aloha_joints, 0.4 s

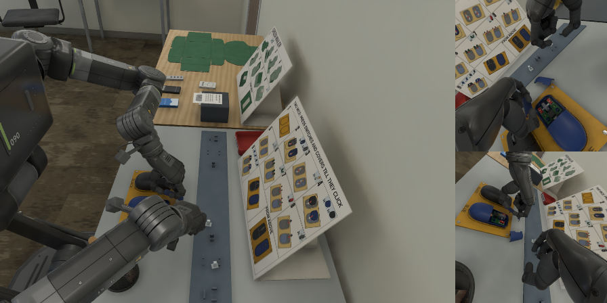R joints 73 56 -71 105 93 -59 -25, 467 -173 878, 0 1 -100, 38 93 1, 14, tips 17 27 107, 17 67 108, 7 43 74, -10 40 66, -22 39 59. L joints 69 23 -79 116 40 -86 74, 411 -20 840, -12 -7 -99, -96 26 10, 7, tips 18 -31 106, 18 -62 108, 6 -45 63, -10 -43 56, -22 -42 51. Torso joints 250. Base. Camera 525 -576 1493, 6 76 -65, 100 -2 7
[1.196, 0.407, -1.378, 2.030, 0.701, -1.502, 1.295, 0.08, 0.018, -0.031, 0.106, 0.018, -0.062, 0.108, 0.006, -0.045, 0.063, -0.010, -0.043, 0.056, -0.022, -0.042, 0.051, 1.269, 0.976, -1.247, 1.838, 1.624, -1.026, -0.429, 0.14, 0.017, 0.027, 0.107, 0.017, 0.067, 0.108, 0.007, 0.043, 0.074, -0.010, 0.040, 0.066, -0.022, 0.039, 0.059, 0.250, 0.000, 0.000, 0.000]

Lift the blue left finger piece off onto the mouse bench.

[1.218, 0.490, -1.386, 1.943, 0.807, -1.289, 1.038, 0.00, 0.018, -0.036, 0.104, 0.019, -0.056, 0.106, 0.006, -0.045, 0.063, -0.010, -0.043, 0.056, -0.022, -0.042, 0.050, 1.270, 0.978, -1.246, 1.840, 1.625, -1.027, -0.429, 0.14, 0.017, 0.027, 0.107, 0.017, 0.067, 0.108, 0.007, 0.043, 0.074, -0.010, 0.040, 0.067, -0.021, 0.039, 0.059, 0.250, 0.000, 0.000, 0.000]
